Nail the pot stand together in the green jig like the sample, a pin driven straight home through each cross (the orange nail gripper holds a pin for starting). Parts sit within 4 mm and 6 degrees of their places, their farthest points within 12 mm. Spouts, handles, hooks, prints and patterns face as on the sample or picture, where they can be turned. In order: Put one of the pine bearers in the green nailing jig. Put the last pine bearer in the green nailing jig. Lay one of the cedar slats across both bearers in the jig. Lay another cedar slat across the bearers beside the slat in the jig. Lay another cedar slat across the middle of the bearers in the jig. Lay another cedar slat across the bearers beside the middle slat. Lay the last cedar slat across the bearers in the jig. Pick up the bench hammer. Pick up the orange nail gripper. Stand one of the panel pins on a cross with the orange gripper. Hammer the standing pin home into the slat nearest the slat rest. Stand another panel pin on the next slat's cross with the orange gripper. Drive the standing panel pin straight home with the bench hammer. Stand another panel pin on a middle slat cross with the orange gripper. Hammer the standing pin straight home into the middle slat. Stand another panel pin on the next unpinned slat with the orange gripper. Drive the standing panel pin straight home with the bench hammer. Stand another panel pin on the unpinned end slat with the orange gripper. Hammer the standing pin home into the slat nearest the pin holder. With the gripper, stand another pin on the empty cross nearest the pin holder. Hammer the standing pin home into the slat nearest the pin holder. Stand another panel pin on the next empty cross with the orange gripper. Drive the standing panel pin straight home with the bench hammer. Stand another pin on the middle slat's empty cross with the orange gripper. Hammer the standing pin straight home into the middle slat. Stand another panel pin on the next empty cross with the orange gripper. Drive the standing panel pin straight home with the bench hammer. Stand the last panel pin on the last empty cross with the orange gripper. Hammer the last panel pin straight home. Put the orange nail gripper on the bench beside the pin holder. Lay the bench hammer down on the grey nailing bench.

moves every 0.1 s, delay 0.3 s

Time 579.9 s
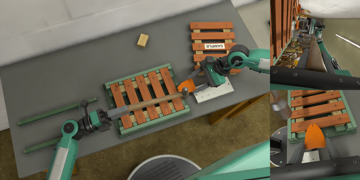C570 R559747345437575478468501595055e676678325 L497725316593481532482402496032e429734206

L492526496497500507500e494496497
L514418504510500473500e524517506
L508470500503500493500e505504502
L484574492492501520500e486489495
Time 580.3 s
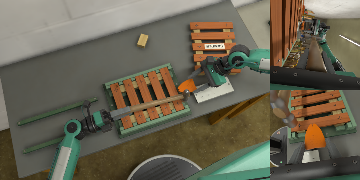C570 R559747345437575478468501595055e676678325 L496740316595499532498400501032e426732206

L486544494495500512500e489492495
L501449500507500483500e511508501
L504455499505500487500e507506499
L493502495500501499500e500500496
